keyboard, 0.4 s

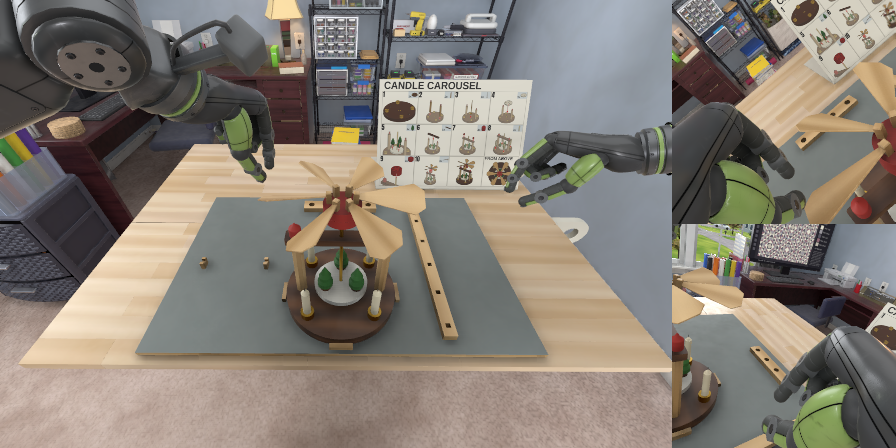R 285 261 365, -55 83 -2, -59 -37 72, 4, tips 15 33 124, 15 61 125, 6 44 74, -10 41 66, -22 39 59. L -100 206 348, 15 98 10, -24 13 -96, 3, tips 15 -33 124, 15 -61 126, 6 -43 74, -10 -39 65, -21 -40 59. Base. Head 0 42. Camera 500, 0 67 74, 100 0 0

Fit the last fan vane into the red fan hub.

R> d1 L> a72 f14 w9 i2 e12 l10 ring 0 -1 0 little 0 1 0
